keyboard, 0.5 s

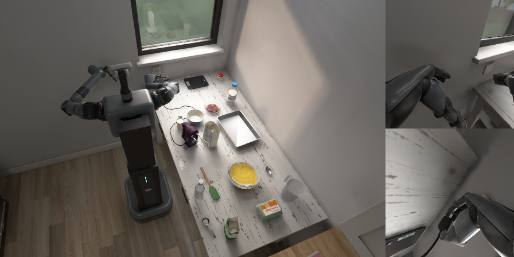R -180 1452 1738, 88 22 42, -46 61 65, 33, tips 16 18 124, 25 68 124, 6 66 124, -14 43 56. L -572 1295 1569, 59 80 12, 18 1 -98, 96, tips 17 13 122, 29 -105 124, 6 -107 125, -18 -107 121. Base. Camera 1552, 5 78 62, 100 -6 0

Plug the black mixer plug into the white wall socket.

R> a16 r7 s2 k7 q12 l15 x15
